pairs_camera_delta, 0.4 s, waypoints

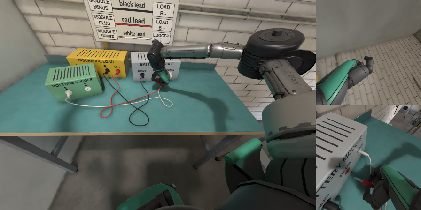R -5 -135 626, -45 39 81, 89 13 43, 4, tips 17 33 107, 18 58 109, 7 46 62, -10 43 56, -22 42 51. L -233 -302 -209, 45 -88 17, 88 41 -25, 0, tips 52 -88 73, 17 -80 125, 4 -87 125, -13 -88 121, -28 -92 108. Base. Head -26 38. Camera 404, 7 -68 -73

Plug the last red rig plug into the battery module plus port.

R: position x=+2 y=-3 z=+3 grip=-4 thumb thumb_x=+1 thumb_y=+8 thumb_z=-4 index index_x=+2 index_y=-11 index_z=-6 middle middle_x=+0 middle_y=-1 middle_z=+1 ring ring_x=+0 ring_y=+0 ring_z=+0 little little_x=+1 little_y=+0 little_z=+0 | L: position x=+0 y=+0 z=+0 rotation rx=-0.1 ry=-0.3 rz=+0.4 thumb thumb_x=+0 thumb_y=+0 thumb_z=+0 index index_x=+0 index_y=+0 index_z=+0 middle middle_x=+0 middle_y=+0 middle_z=+0 ring ring_x=-1 ring_y=+0 ring_z=+0 little little_x=+0 little_y=-1 little_z=-1 | base forward=+0 left=+0 turn_left=+0.0 | head pan=-0.5 tilt=+0.0
